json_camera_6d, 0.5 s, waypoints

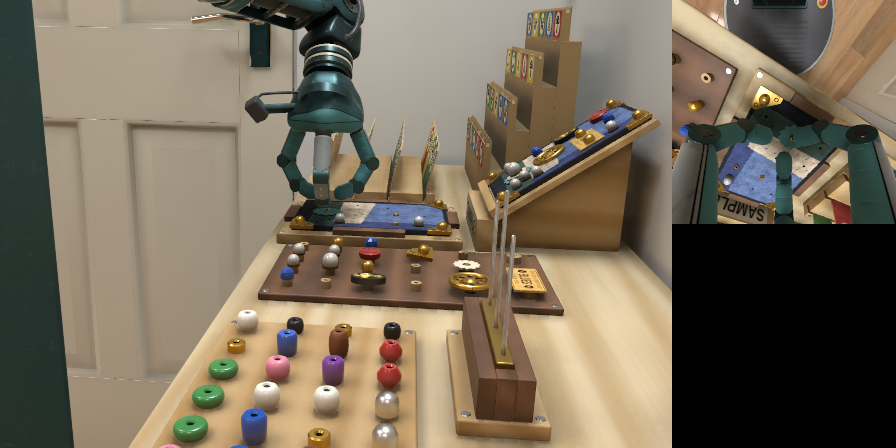R -13 -28 904, -2 96 28, 7 -27 96, 26, tips 0 -23 137, 18 10 136, -18 10 136. Base. Camera 248, 2 -96 -27
{"arm": {"position": [-0.013, -0.028, 0.904], "rotation": [-0.997, -0.035, 0.067, 0.074, -0.274, 0.959], "gripper": 0.026, "thumb": [0.000, -0.023, 0.137], "index": [0.018, 0.010, 0.136], "middle": [-0.018, 0.010, 0.136]}, "base": [0.000, 0.000, 0.000]}

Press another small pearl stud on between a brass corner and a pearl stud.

{"arm": {"position": [-0.031, -0.009, 0.802], "rotation": [-0.732, -0.195, 0.653, 0.681, -0.184, 0.708], "gripper": 0.017, "thumb": [0.000, -0.018, 0.135], "index": [0.013, 0.007, 0.134], "middle": [-0.013, 0.007, 0.134]}, "base": [0.000, 0.000, 0.000]}
